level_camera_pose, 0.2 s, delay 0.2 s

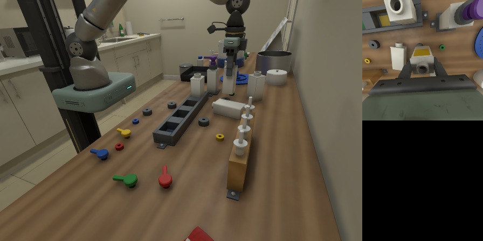R 179 199 724, -4 100 -1, 42 2 91, 51. Base. Camera 330, -3 49 87, 100 7 0
R545550431496600499542502591051 B500500500

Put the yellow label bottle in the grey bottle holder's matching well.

R521545415493600498541505591048
